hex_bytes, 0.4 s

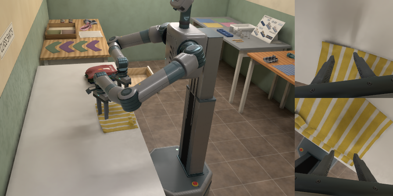R -131 938 1684, 3 100 0, -69 2 73, 60. L -241 949 1464, 2 100 1, -68 1 73, 60. Base. Camera 1805, 2 49 87, 100 -4 0

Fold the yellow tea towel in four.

91AA017FE8277E44C795F8D86D87CD8287C34C295F800800800
